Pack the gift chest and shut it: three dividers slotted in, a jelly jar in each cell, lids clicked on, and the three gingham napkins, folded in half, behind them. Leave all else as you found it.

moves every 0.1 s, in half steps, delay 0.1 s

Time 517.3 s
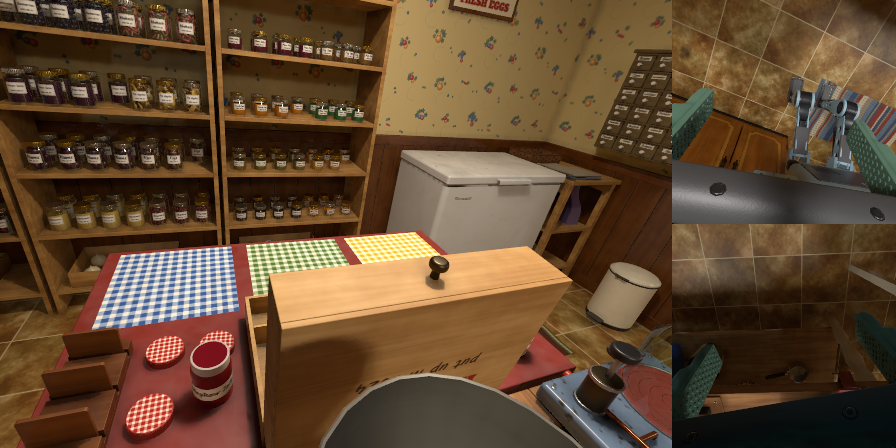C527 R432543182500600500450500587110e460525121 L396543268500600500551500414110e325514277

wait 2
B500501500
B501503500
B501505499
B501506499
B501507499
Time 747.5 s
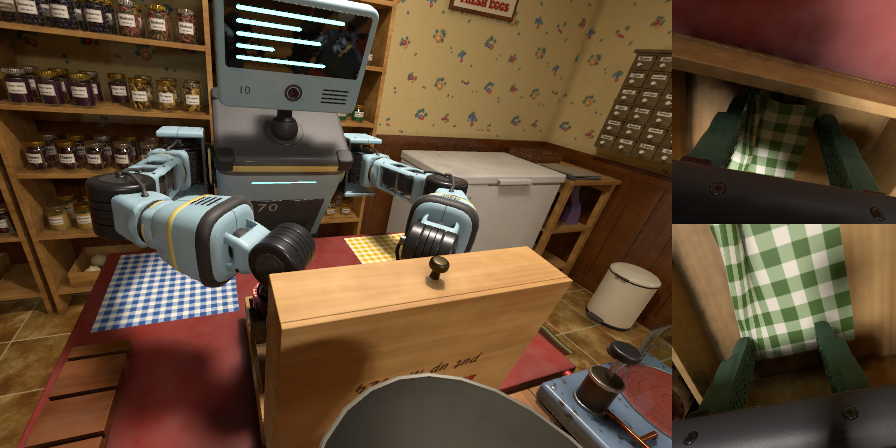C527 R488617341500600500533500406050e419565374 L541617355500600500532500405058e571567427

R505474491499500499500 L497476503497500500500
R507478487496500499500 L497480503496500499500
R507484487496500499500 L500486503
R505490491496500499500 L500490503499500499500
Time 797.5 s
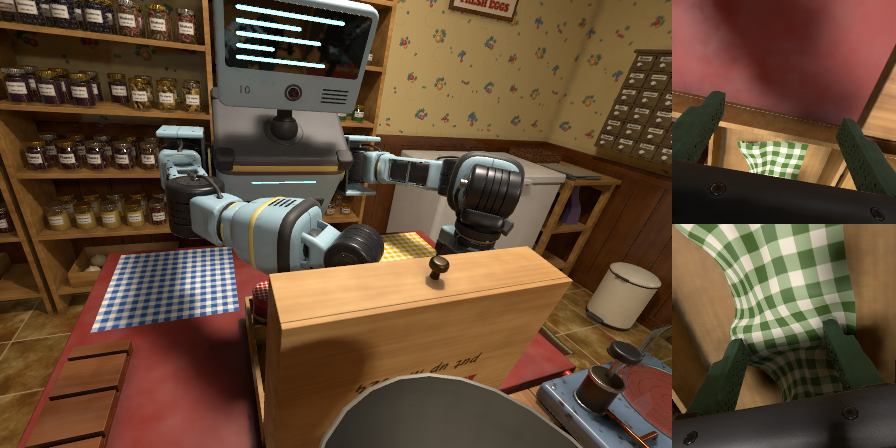C527 R513618346500600500532500405062e445567382 L562595365500600500533500406092e583559437

hold
hold
hold
hold
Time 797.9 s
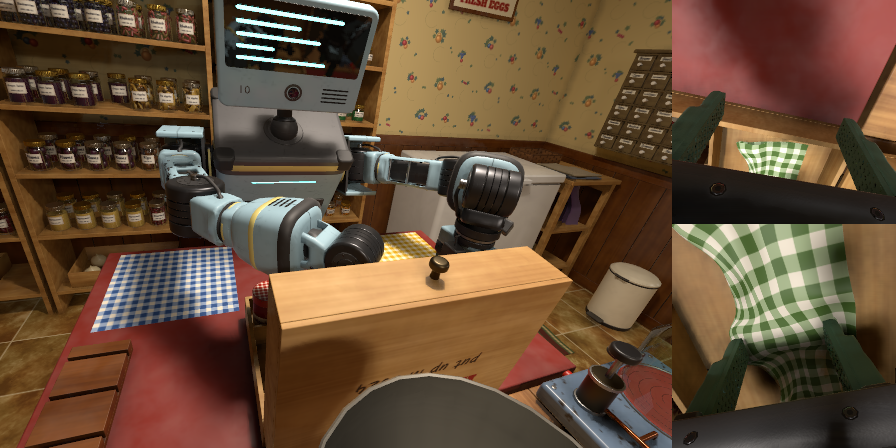C527 R513618346500600500532500405062e445567382 L562595365500600500533500406092e583559437

hold
hold
R501512501
hold
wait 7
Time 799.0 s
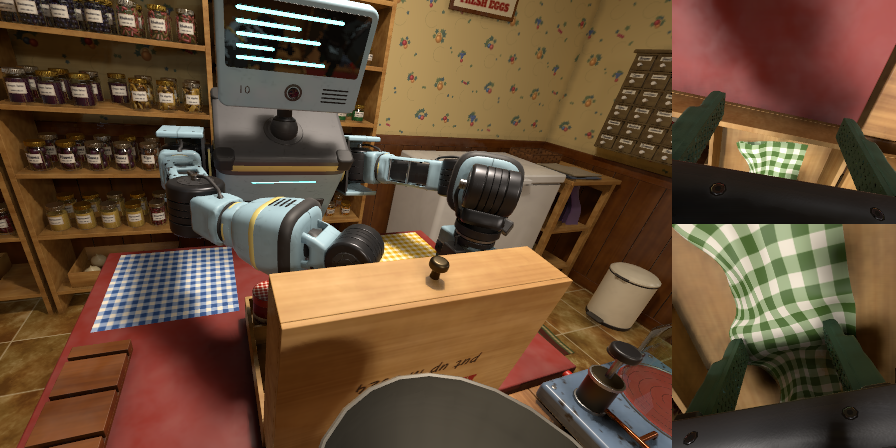C527 R513618346500600500532500405062e445567382 L562595365500600500533500406092e583559437

hold
hold
hold
hold
hold
hold
hold
hold
hold
hold
hold
hold
hold
hold
hold
hold
hold
R500512500
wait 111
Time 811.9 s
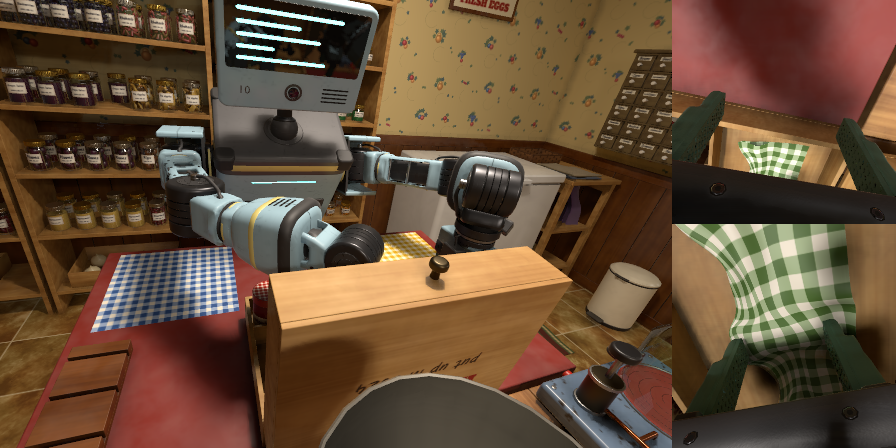C527 R513618346500600500532500405062e445567382 L562595365500600500533500406092e583559437

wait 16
R500514500
R500516500
R500520500
hold
hold
R500522500
hold
hold
hold
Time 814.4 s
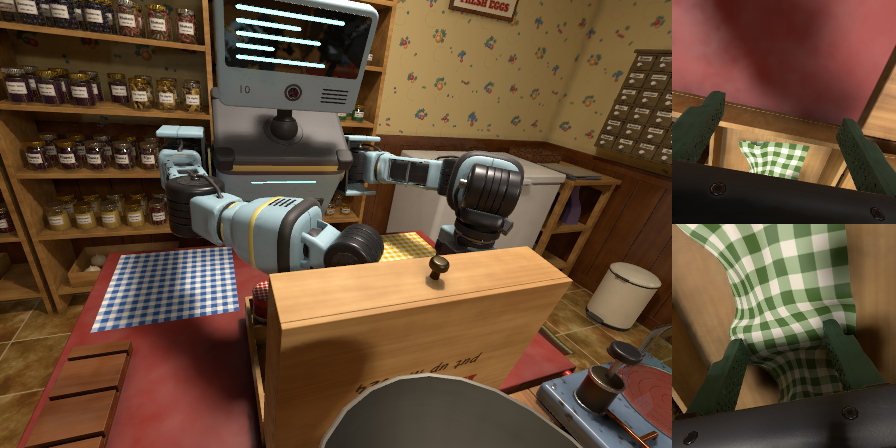C527 R513618346500600500532500405062e445567382 L562595365500600500533500406092e583559437

hold
hold
hold
R500522500501498501518
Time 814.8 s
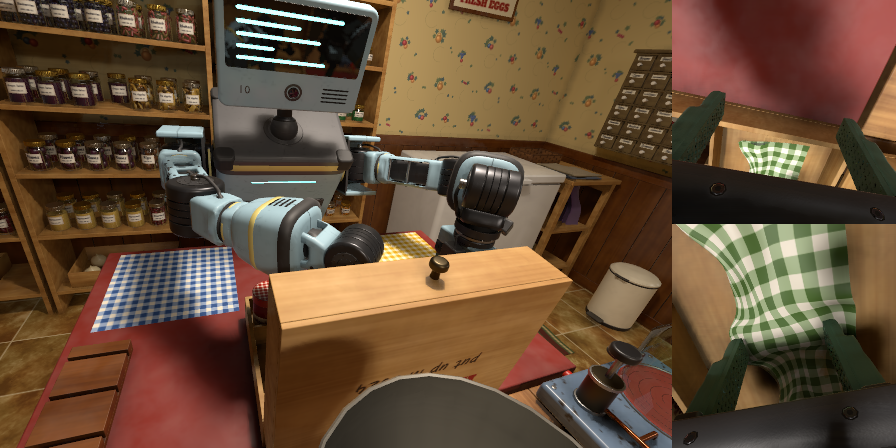C527 R513618346500600500532500405062e445567382 L562595365500600500533500406092e583559437

R500522500503498500500
R500522500503500500500
hold
hold
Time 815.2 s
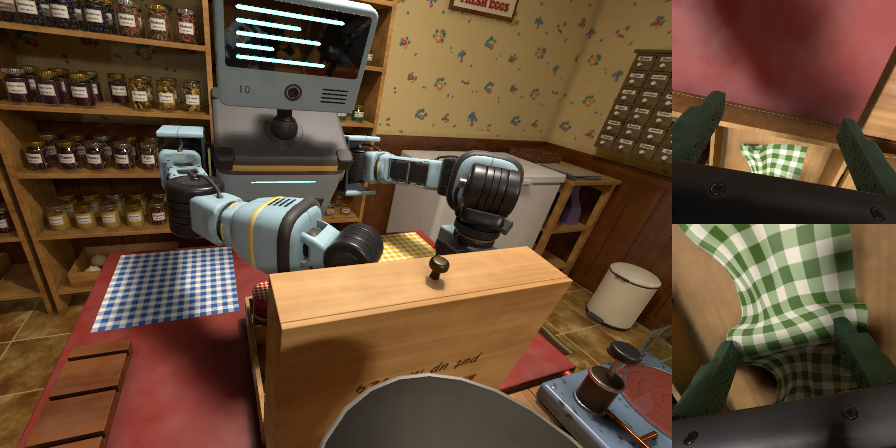C527 R513618346500600500533500406078e445567382 L562595365500600500533500406092e583559437

hold
hold
hold
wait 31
R500506497501500501500
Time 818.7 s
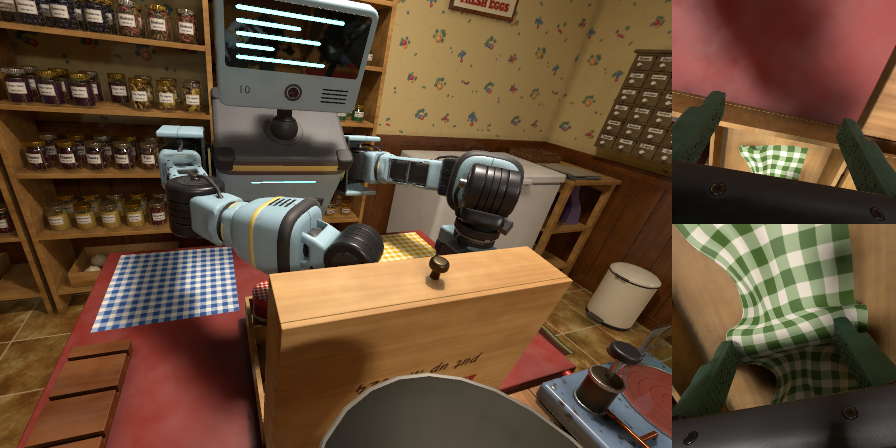C527 R513618346500600500533500406079e445567382 L562595365500600500533500406092e583559437

R499508499
R500498500503500500500
R500486500
R500472500
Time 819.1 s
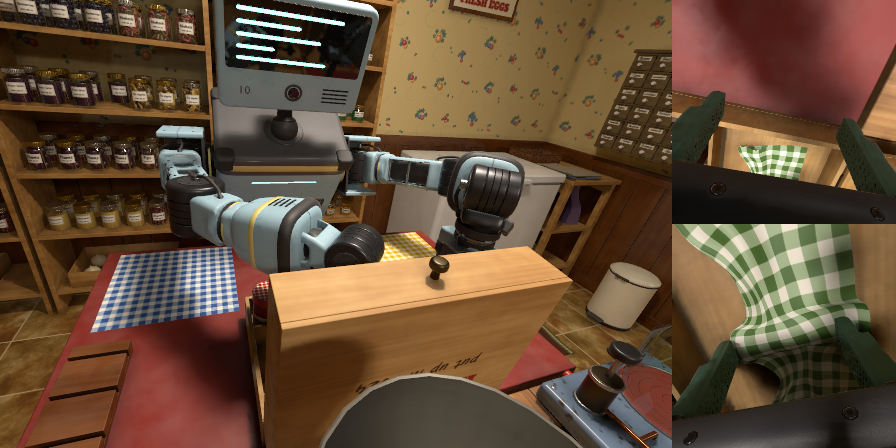C527 R513618346500600501533501406080e445567382 L562595365500600500533500406092e583559437

R500464500
R500462500
R499464501
R499466499
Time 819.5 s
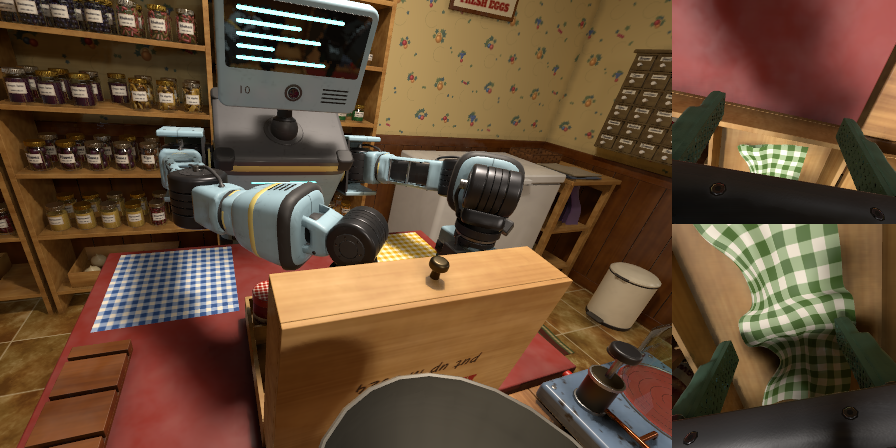C527 R513610346500600501533501406080e447563383 L562595365500600500533500406092e583559437

R499470499
R500480500
R500486500
hold
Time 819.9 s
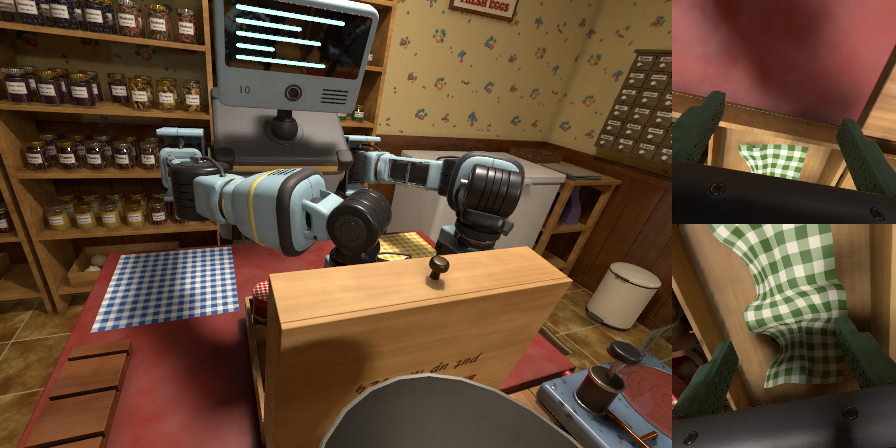C527 R513604346500600501533501406080e447560384 L562595365500600500533500406092e583559437

hold
hold
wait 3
R494500497 L493502496
R487498493 L484504494
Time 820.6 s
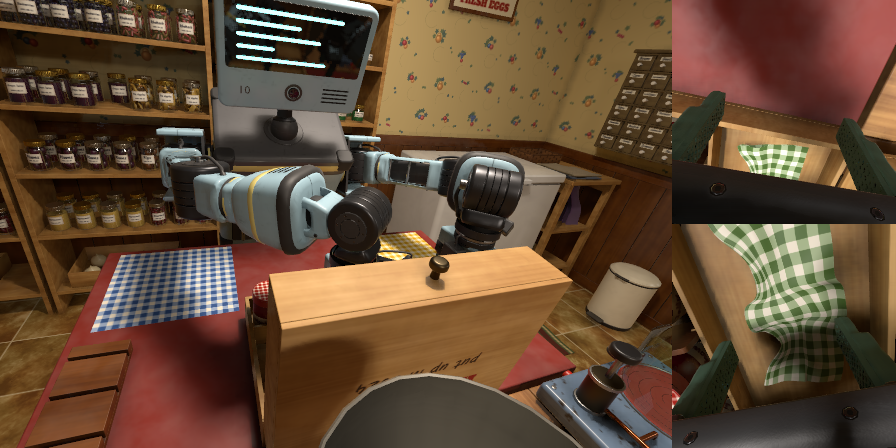C527 R513604346500600501533501406080e448560384 L562595364500600500533500406092e583559437

R477496490 L474504490
R468496487 L465506484
R461494486 L458508483
R458494486499500501500 L454508482
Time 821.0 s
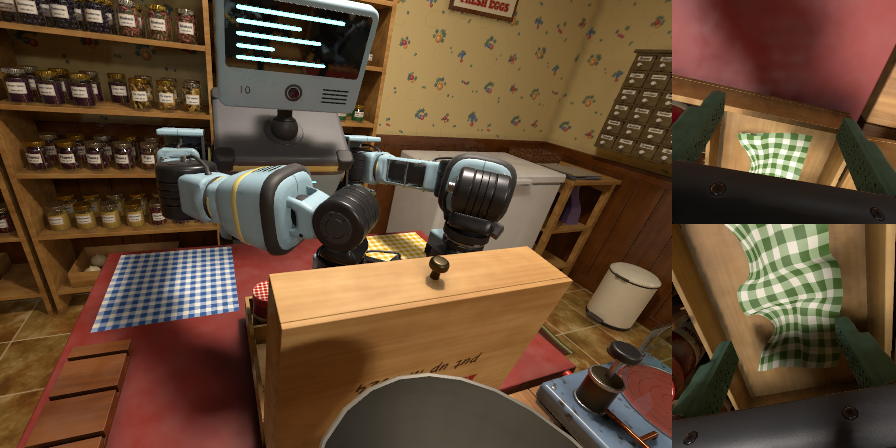C527 R507603343500600501533501406080e443559382 L556596362500600500533500405092e580559434

R457494485 L455510481
R458494483 L455514481
R461494483 L458514483
R466496487 L464512486
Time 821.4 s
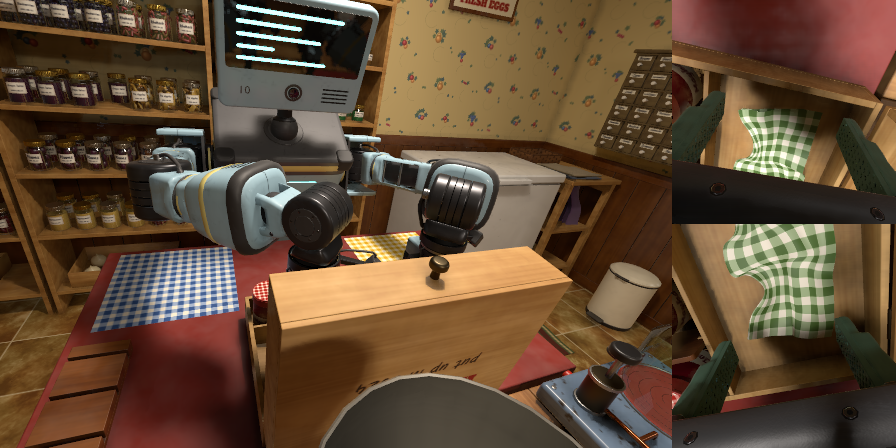C527 R497602340499600500533501406080e433559378 L546599358500600500533500405092e573560429

R473496491 L473508488
R484498494 L483506492
R494498497 L491504498
R499500499
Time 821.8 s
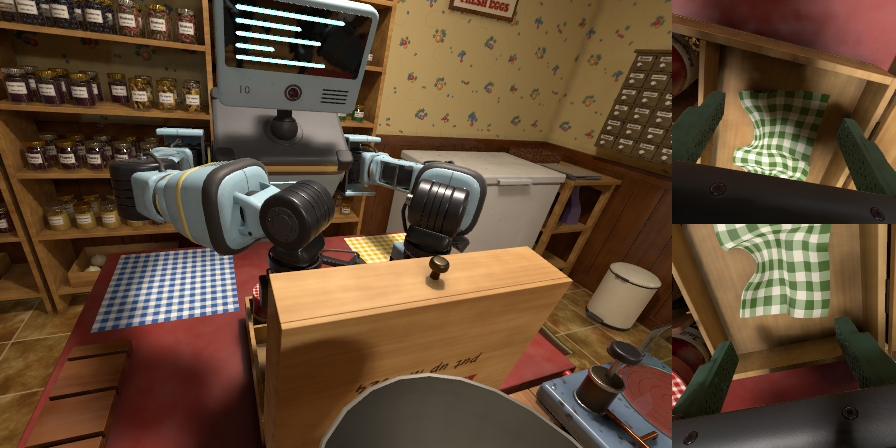C527 R492601338499600501533501406080e428558376 L540601356500600500533500405092e569561426

R500500500 L500500500
hold
R500500500500500500473 L500500500500500503463
R500502500500502500500 L500502500
R501504501500504497500 L497504500499498501500
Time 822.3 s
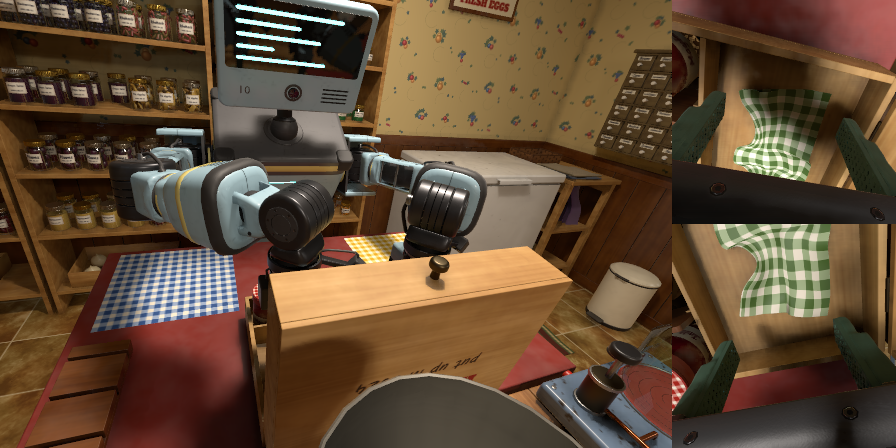C527 R492601338499600500532501405063e428558376 L540601356499600500533500406077e569561426

R501506501500506497500 L494506500499494501500
R500506503500508497500 L494506500500492503500
R502510504500510497500 L493508499500492503500
R503510506501510496500 L493510499499492504500
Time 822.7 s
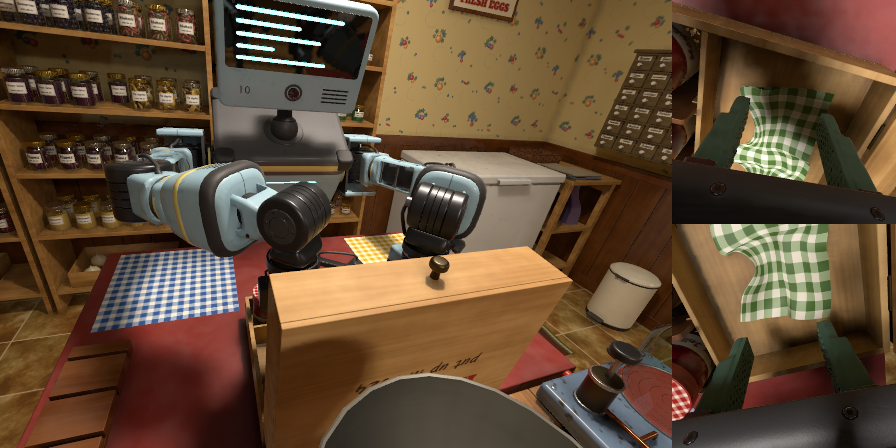C527 R493602338501600500528500404053e426559376 L539602356498600500537500407055e569562426

R504510504501510496500 L492510500499492504500
R503510503501512496500 L492510500497490503500
R502510504501512496500 L490510499497490503500
R502510504501512496500 L492510500499490504500
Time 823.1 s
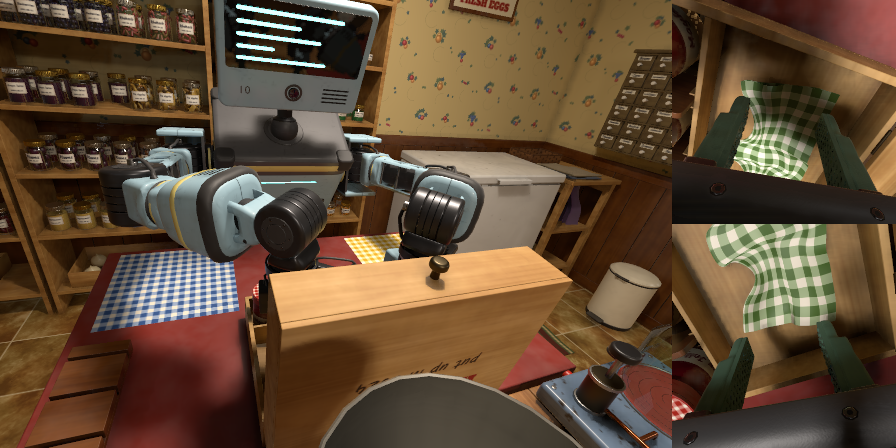C527 R493605339505600501519500402053e424561375 L537604355495600498543500410055e570563427

R503510503501512496500 L492510500499492504500
R503510503501510496500 L492510500499492504500
R503512506501510496500 L492510500499490504500
R502512504501512496500 L493512499499490504500
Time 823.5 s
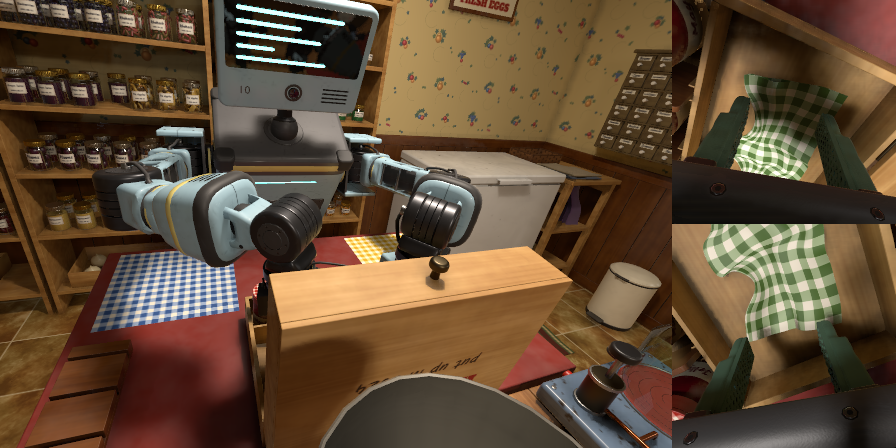C527 R494607340509600501510500400053e422563374 L535607356492600496550501414055e572565427

R501514501500510497500 L496514499
R501518501500506497500 L497520500499498501500
R501524501 L499524501499498501500
R500528500500502500500 L500526500
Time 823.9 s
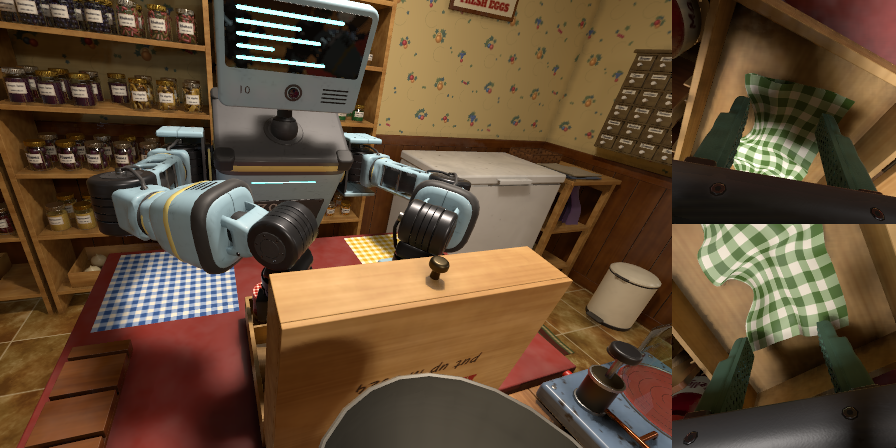C527 R494610341511599501504500400053e420564374 L534611355490599495553501415055e572567428

R500528500 L499524499
R500524500 L499520501
R500518500 L500514500
R500512500 L500510500
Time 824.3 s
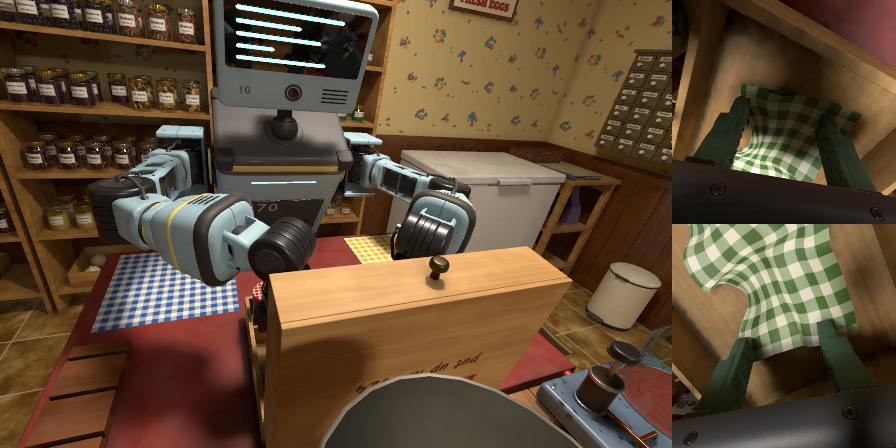C527 R494616341510599501504500400053e420567374 L534615356490599495553501415055e573570428

R500506500 L500506500
hold
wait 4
L500498500
hold
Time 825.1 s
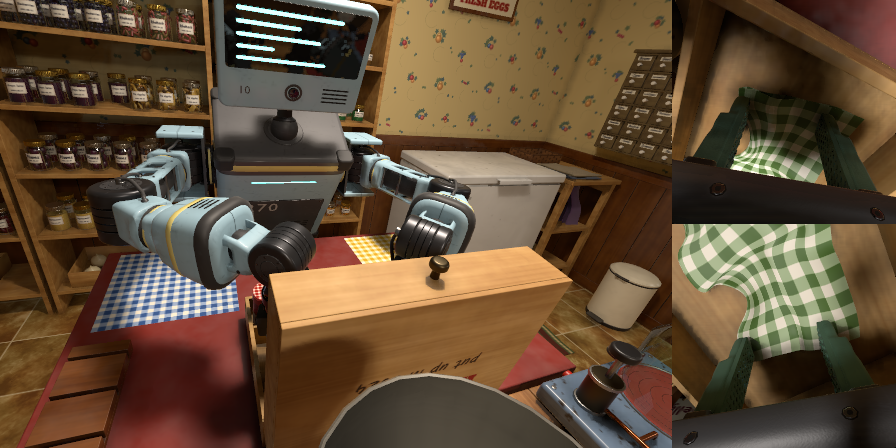C527 R494617341510599501504500400053e420568373 L534616355490599495553501415055e573571428

hold
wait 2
R500504500 L500502500
R501508499 L499508501
R501512499 L500510500
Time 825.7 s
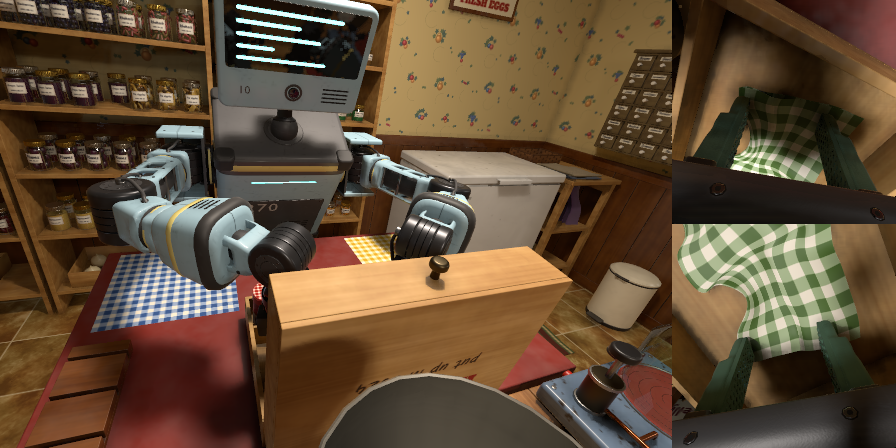C527 R494618341510599501504500400053e420569373 L534617356490599495553501415055e573571428

R503514500 L500508500
R501516501 L499508499
L499512499
hold
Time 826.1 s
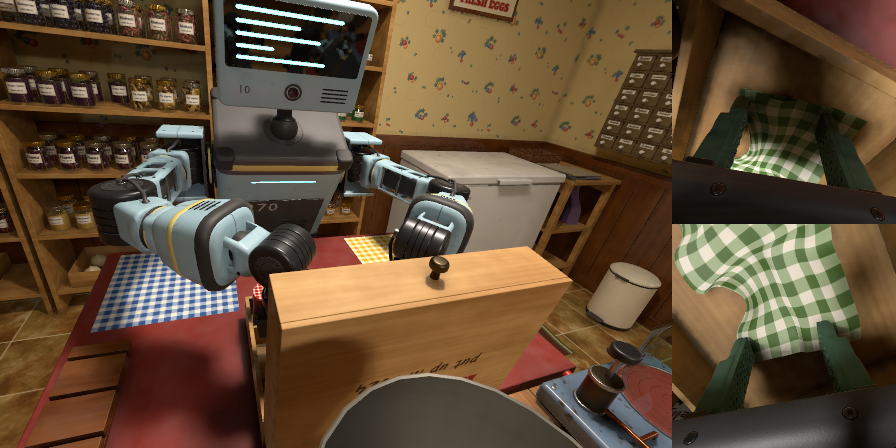C527 R494618341511599500504500400053e420569373 L534617356490599494553500415055e573571428

L500512500
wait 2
L501512499
R500516500501496501500 L503514500503502500500
R499516499501492501500 L506514500504506498500
R496516496500490503500 L508516500503508497500
R494518495499488504500 L510516501503508497500
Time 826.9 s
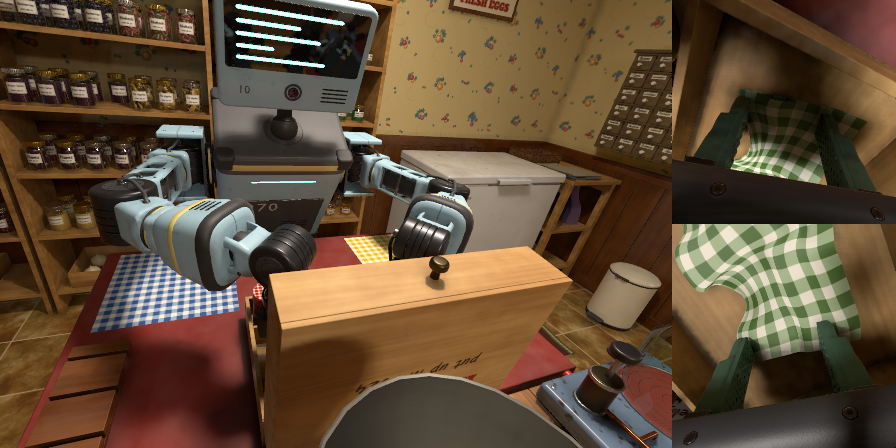C527 R494618341510599500507500400053e420569374 L534617356491599495551500414055e573571428

R491518495500486506500 L514516502504510496500
R490518493500486506500 L516516501504510496500
R488518492499486504500 L516518501504510496500
R488518492500486506500 L517518502503512494500
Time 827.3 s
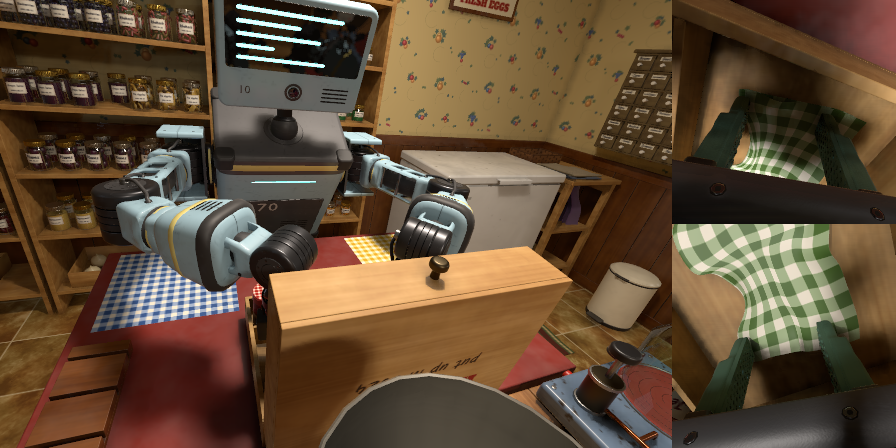C527 R493618340507600501518500402053e421569374 L536617356493600497544500410055e573571428

R487518491499486507500 L517516502503512494500
R490518490499486507500 L517518502504510496500
R490518490500486506500 L516516501504510496500
R491516492499488504500 L514516499503508494500
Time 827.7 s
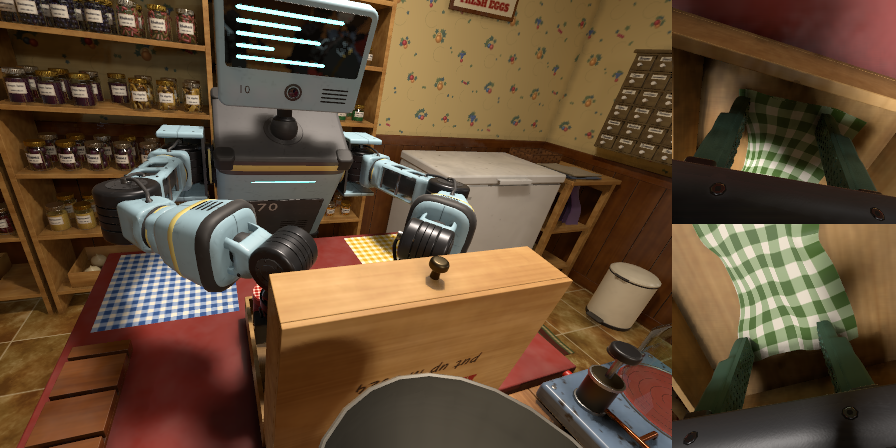C527 R491618340504600501528500404053e422568374 L539618357496600498536500407055e573570428

R491518492499494504500 L511516500
R493518493500496503500 L510516501503502497500
R494516495500498503500 L508516500
hold
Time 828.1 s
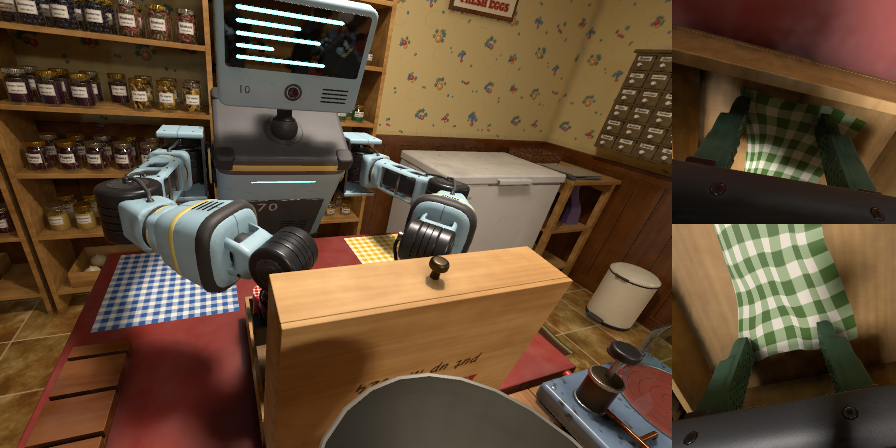C527 R491618339503600501533500406053e422568374 L540618357498600499533500406055e573570428

hold
R496518496 L507518498
R494520495 L508520500
R491522495 L510522501
R490524493 L511524500
R490526493 L513524501
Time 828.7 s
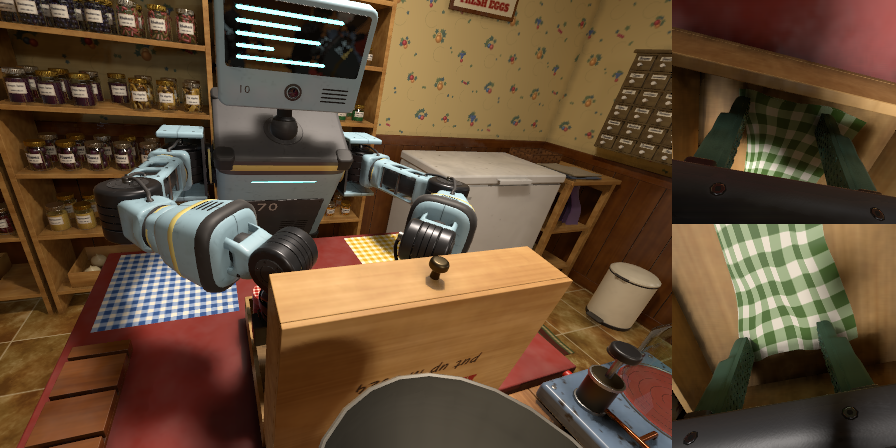C527 R490618339503600501533500406053e422568374 L540618357498600499533500406055e573570428

R490526493 L513526501
R490528493 L513526501
R488528492 L514526502
R488528492 L516526501
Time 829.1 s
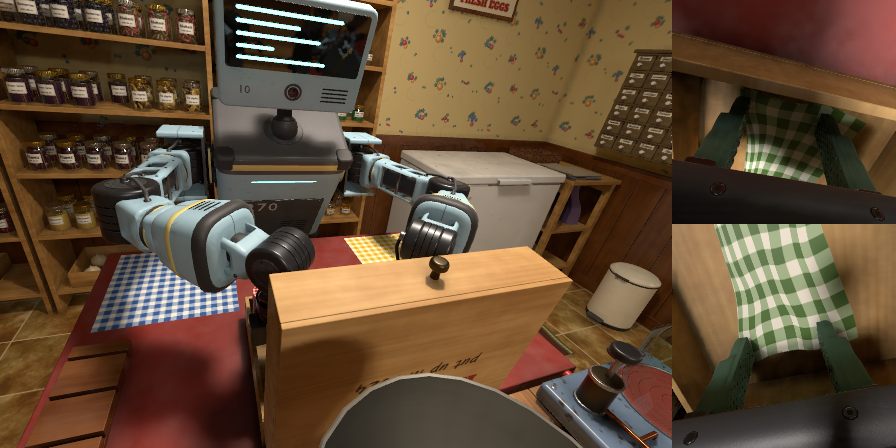C527 R490618339503600501533500406053e421568374 L541618357498600499533500406055e573570428

R488528492 L516526501
R488528492 L516526501
R488528492
hold
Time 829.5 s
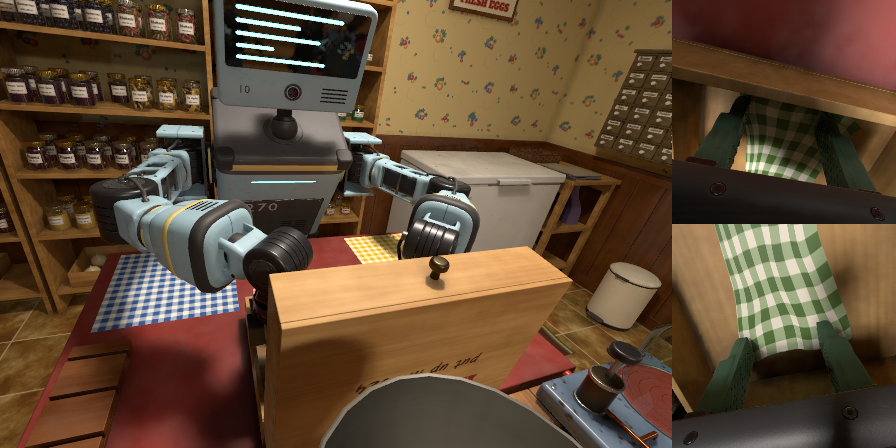C527 R489618339503600501533500406053e420568374 L541618358497600499533500406055e574570428

hold
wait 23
L511528500504500498500
hold
hold
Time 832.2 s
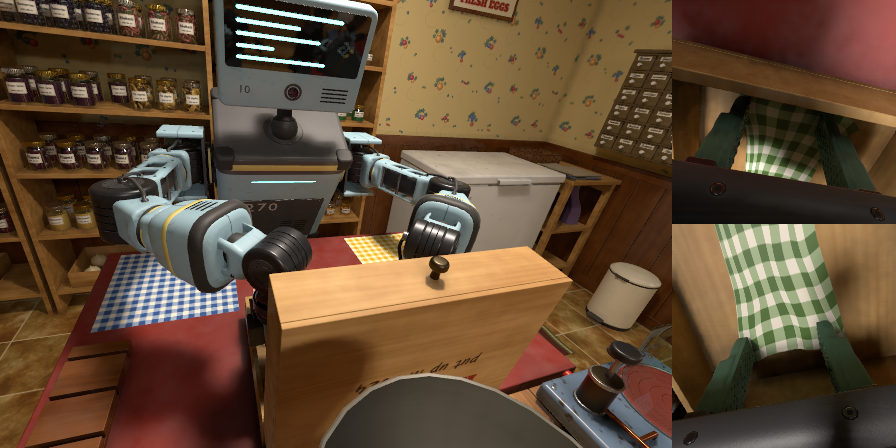C527 R489618339503600501533500406053e420568373 L541618358497600499532500405054e574570428

hold
R491528492502500504520 L513526501503498497520
hold
L511528500
R494528492503502503500
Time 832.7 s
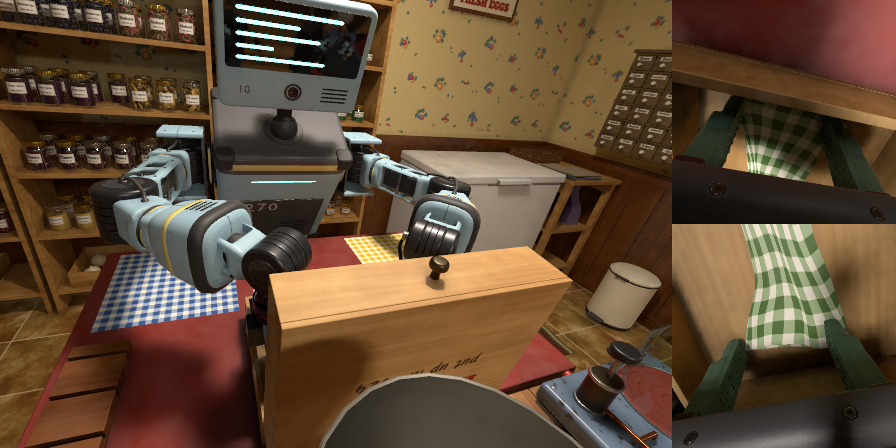C527 R489619339503600500534500406071e420568373 L542618358498600499533500406073e574570428

hold
hold
hold
hold
